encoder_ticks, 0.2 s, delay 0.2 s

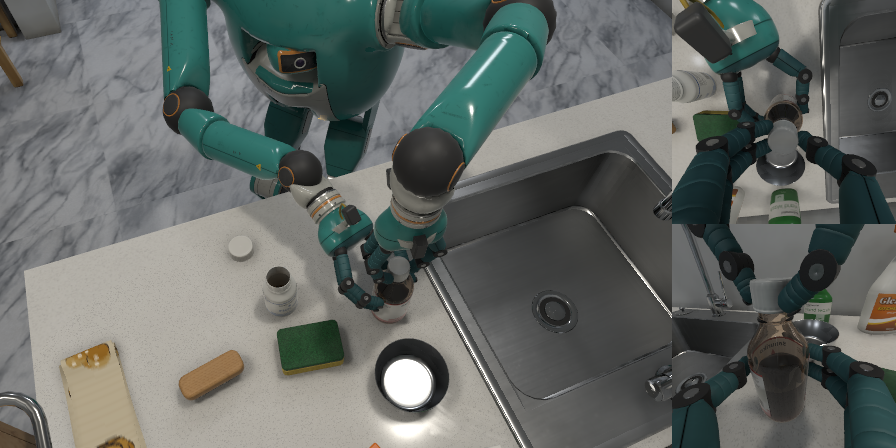R joints 95 -4 -49 66 26 -34 117, 543 384 69, 46 85 -25, 88 -48 0, 52, tips 0 -40 145, 12 29 146, -12 30 146. L joints -23 143 47 66 -51 91 135, 541 390 144, 0 0 -100, -56 83 0, 23, tips 0 21 145, 12 -19 146, -12 -18 146. Torso joints 394. Camera 905 431 809, -50 -19 -84, -40 92 3
3131,2008,1485,2802,2339,1659,3380,52,0,-40,145,12,29,146,-12,30,146,1782,3678,2578,2797,1472,3079,3589,23,0,21,145,12,-19,146,-12,-18,146,394

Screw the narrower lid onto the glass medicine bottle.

3130,2007,1484,2800,2339,1661,3379,37,0,-15,140,12,9,141,-12,9,141,1736,3662,2655,2797,1430,3093,3010,7,0,-1,135,12,-2,140,-12,-2,140,395
